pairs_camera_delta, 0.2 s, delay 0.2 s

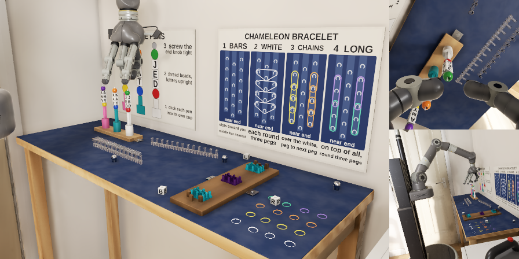R -204 -160 1113, -1 98 22, -20 21 -96, 22, tips 0 -24 158, 30 115 164, 0 21 160, -30 113 166. Base. Camera 336, 0 -97 -26

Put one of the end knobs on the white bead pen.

position x=+8 y=-10 z=-8 rotation rx=+0.0 ry=-0.8 rz=-0.3 grip=-1 thumb thumb_x=+0 thumb_y=+1 thumb_z=+0 index index_x=+0 index_y=+9 index_z=-7 middle middle_x=+0 middle_y=+0 middle_z=+0 ring ring_x=+0 ring_y=+11 ring_z=-8 | base forward=+0 left=+0 turn_left=+0.0
